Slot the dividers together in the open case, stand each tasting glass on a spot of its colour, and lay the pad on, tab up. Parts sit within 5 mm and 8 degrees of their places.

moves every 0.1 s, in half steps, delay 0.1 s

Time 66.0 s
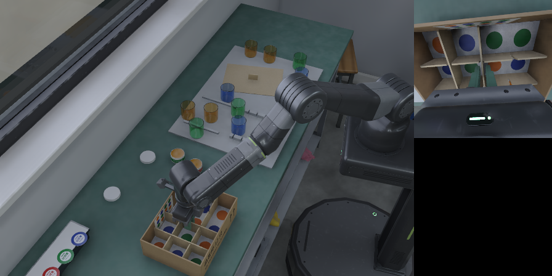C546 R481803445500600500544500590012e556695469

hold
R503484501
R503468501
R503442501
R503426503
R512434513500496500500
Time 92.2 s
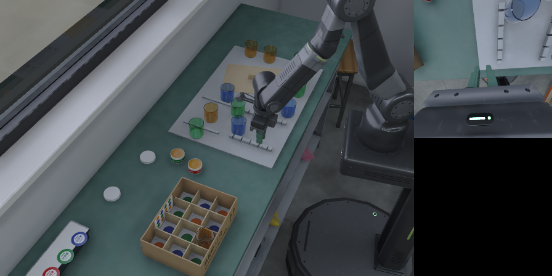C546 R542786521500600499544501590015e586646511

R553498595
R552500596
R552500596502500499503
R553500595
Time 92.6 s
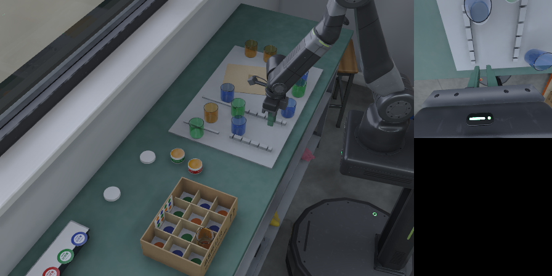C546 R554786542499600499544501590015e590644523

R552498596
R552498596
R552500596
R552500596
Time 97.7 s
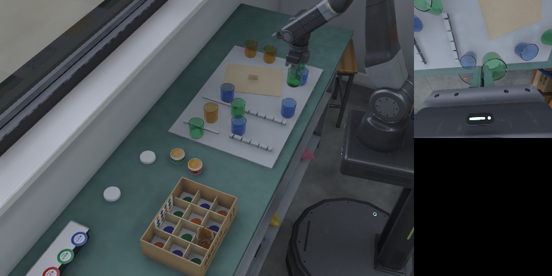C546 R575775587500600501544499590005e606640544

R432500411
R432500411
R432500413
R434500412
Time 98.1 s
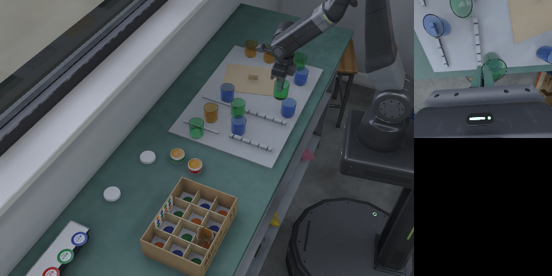C546 R560775568500600501544499590005e601640534

R432500411
R432500411
R432502413
R432502413
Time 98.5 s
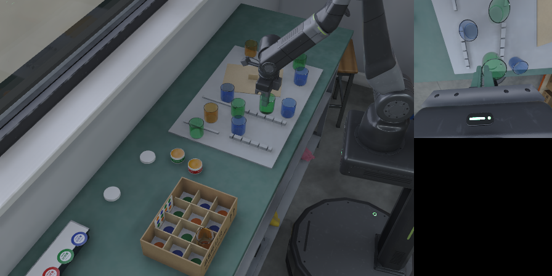C546 R545775549500600501544499590005e595642525

R432500413
R432500413500500500500
R432500413
R432500413
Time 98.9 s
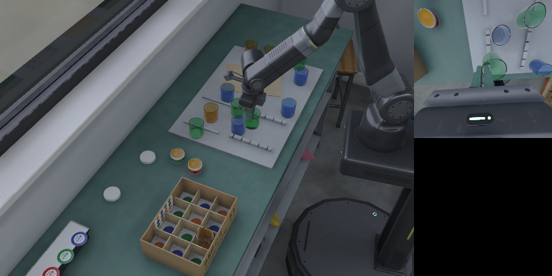C546 R530775530500600501544499590004e588645516

R433498415
R435498414
R435498414
R435498414
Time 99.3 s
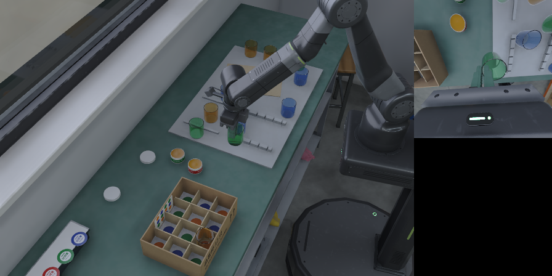C546 R515775511501600501544499590004e580651506

R433498415
R433498415
R435500414
R436498416
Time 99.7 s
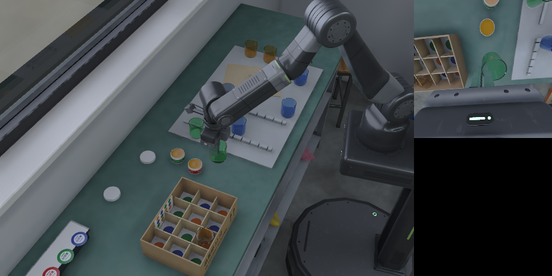C546 R500775492501600501544499590004e572659497

R436498416
R434498417
R433498415
R436498416
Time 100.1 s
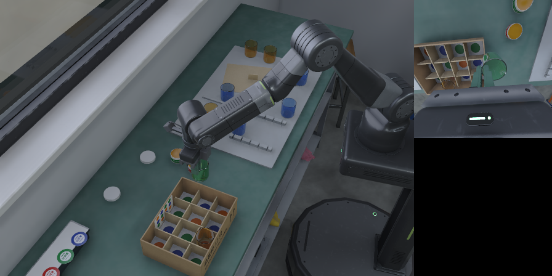C546 R485775473501600501544499590004e564670487

R440500421
R446502431501500502500
R463506450
R480508471
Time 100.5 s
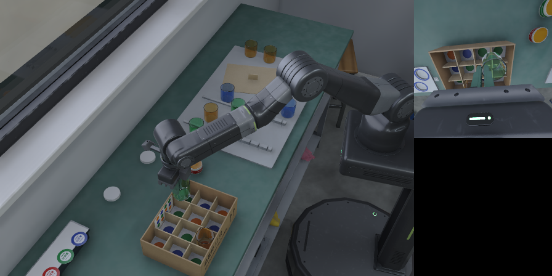C546 R471776456501600502544498590004e556687477

R492504490
hold
hold
hold
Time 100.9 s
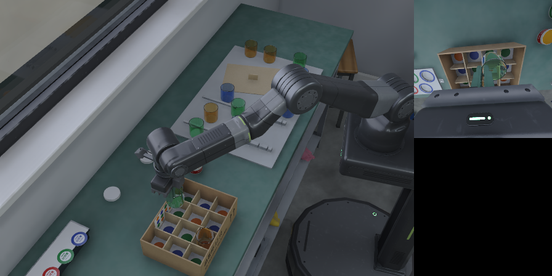C546 R468777452500600501544499590004e554692475

hold
hold
R504496505
hold
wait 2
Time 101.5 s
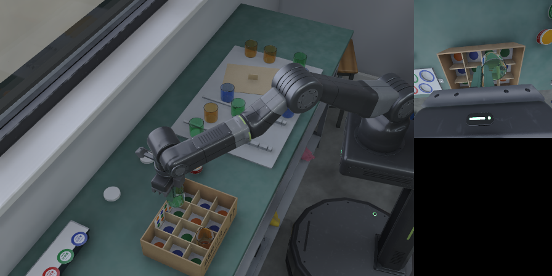C546 R468777453500600501544499590004e554692475

R503506503
R506518504
R506534504
R503544503
R503550501
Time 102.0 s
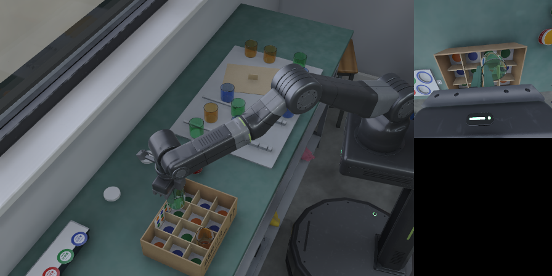C546 R469781453500600501544499590004e554693475

R503550501
R503544501
R503534501
R503524501
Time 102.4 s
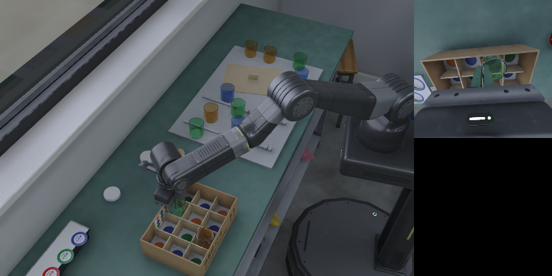C546 R469793453500600501544499590004e551698474

R503516501
R503506501
hold
hold
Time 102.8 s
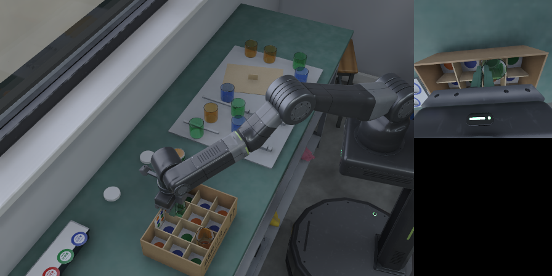C546 R469797453500600501544499590004e551700474

R503498501499500498510
R503498501499500498507
R501498502500500500500
hold
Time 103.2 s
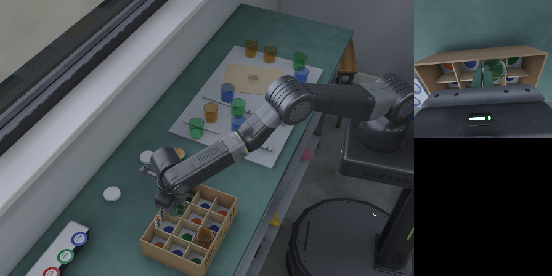C546 R469797453501600501544499590004e551701474

hold
R503498501
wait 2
R503484501
R503470503
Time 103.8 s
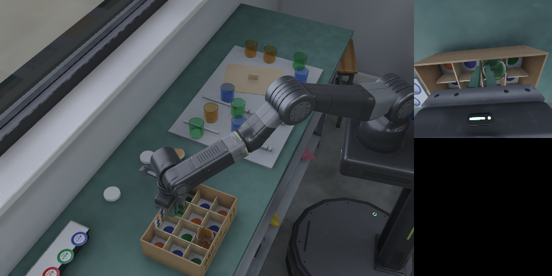C546 R469797453501600501544498590011e551701474

R506454509
R510448520
R522462543
R532482569
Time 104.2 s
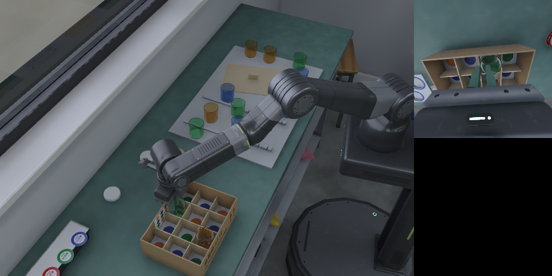C546 R469788455501600501544499590011e552695476

R542492587
R545496596
R547498600
R548498602
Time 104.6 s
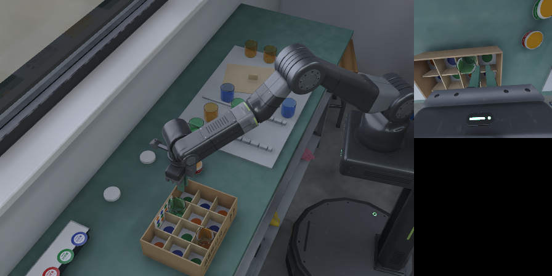C546 R477786472500600501544499590011e556681485

R547498600
R547498600
R547498600
R547498600500500500503
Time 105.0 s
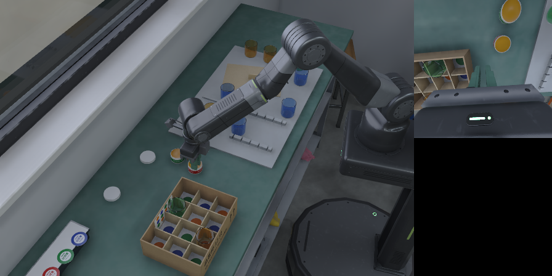C546 R487786494500600501544499590011e560671496

R547498600
R547496600
R547498600
R547498600
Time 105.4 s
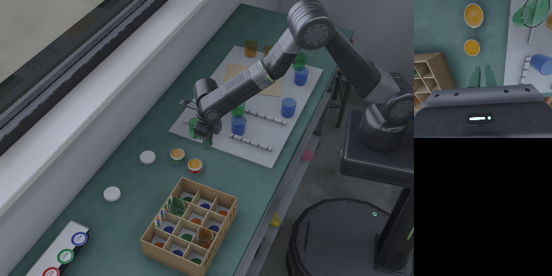C546 R497786515500600501544499590015e564664508

R547498600
R548498602
R545498600
R547498600
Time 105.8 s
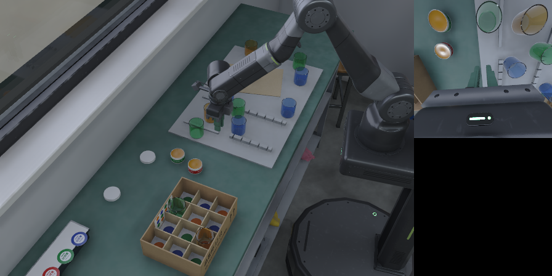C546 R507786537500600501544499590014e568660519

R547500600
R547498600
R546498598500500500500
R546498598
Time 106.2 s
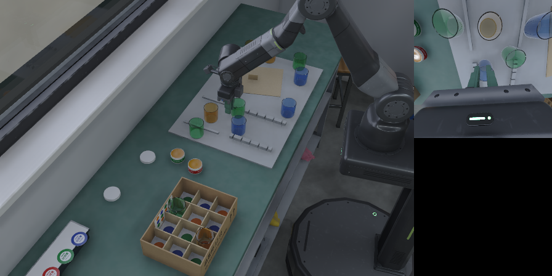C546 R517786559500600500544499590014e572658531

R547500600
R547500600
R546498598
R546498598
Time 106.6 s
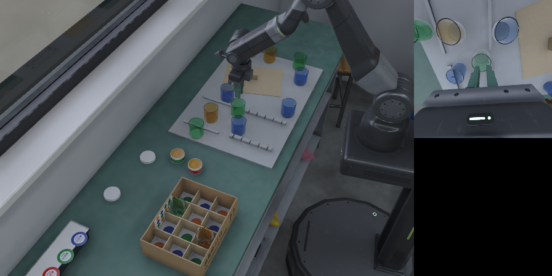C546 R527786581500600500544500590014e575657544

R546498598
R546500598
R546498598
R546498598500500500503
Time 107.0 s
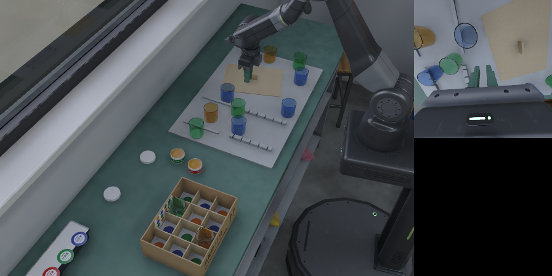C546 R537786602500600500544500590014e580659557

R548498597
R546498598
R545498596
R545500596
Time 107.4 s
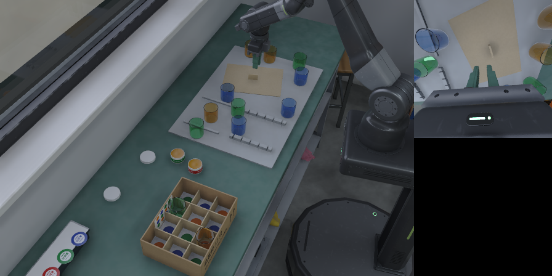C546 R547786624500600499544501590017e584663569

R545498596
R545498596
R545498596
R545498596
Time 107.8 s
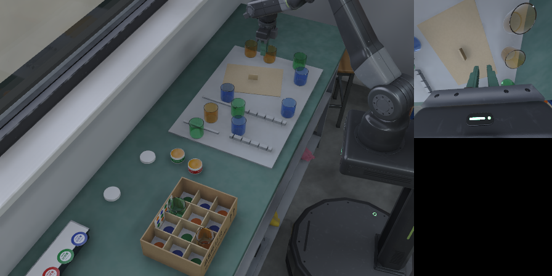C546 R557786646500600499544501590017e589669581

R543502590
R539504579
R528510553
R515512526
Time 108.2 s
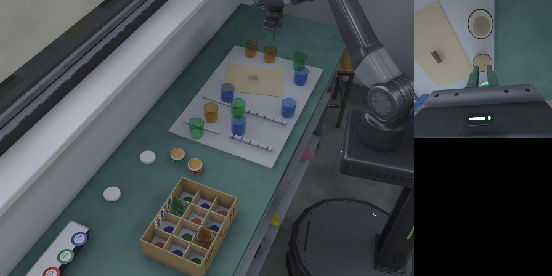C546 R566787666500600499544501590017e593678593

R506508509
hold
hold
hold
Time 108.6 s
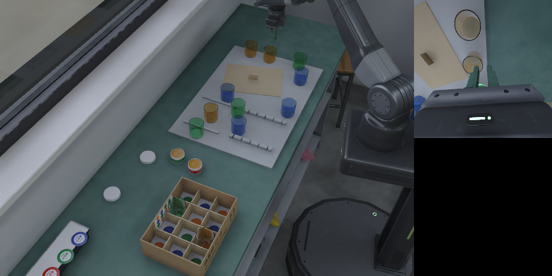C546 R568789670500600500544500590017e594681596

hold
hold
R500498494
hold
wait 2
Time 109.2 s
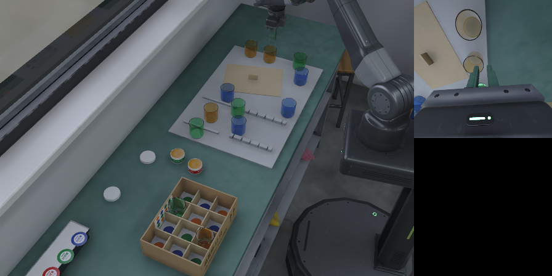C546 R568789669500600500544500590017e594680595

R501506497
R500516496
R500528496
R500534496
R501530497
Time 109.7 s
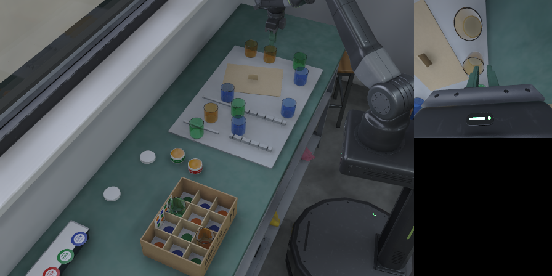C546 R568793669500600500544500590017e593682596

R501522497
hold
hold
R501496497501500502483
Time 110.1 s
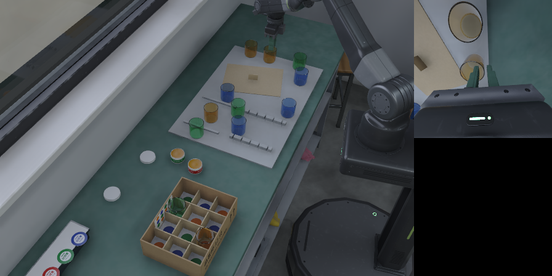C546 R568798669500600500544500590017e592685598

R501498497
hold
hold
hold
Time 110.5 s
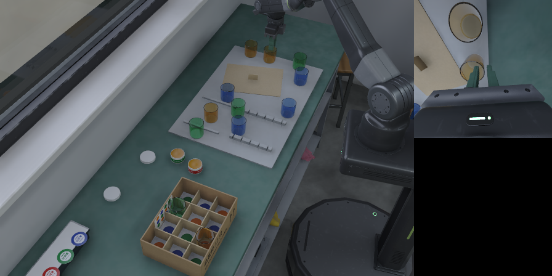C546 R568798669500600500544500590017e593685598

hold
hold
hold
R501484497
R501466497
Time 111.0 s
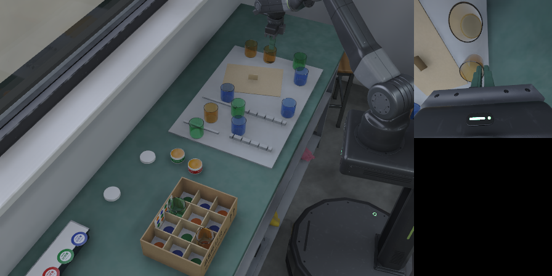C546 R568798669500600500544500590005e593685598

R501438497
R499418492
R492412471
R483422447
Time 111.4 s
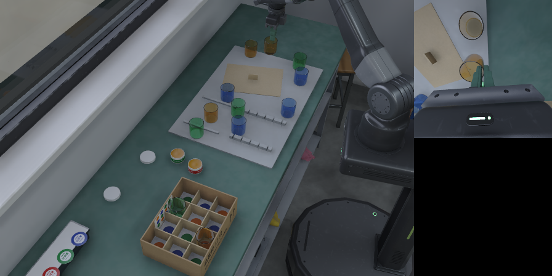C546 R567784668499600500544500590005e595678594

R473446422
R466472406
R464490396
R464496394
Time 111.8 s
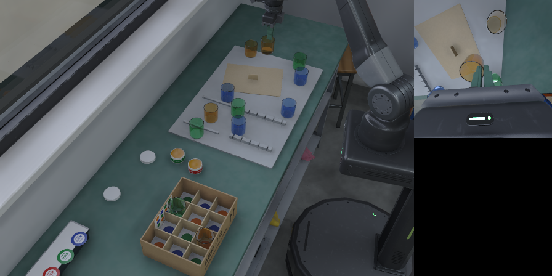C546 R561775650500600500544500590005e594666582

R464498394
R464498394
R464498394
R464498394
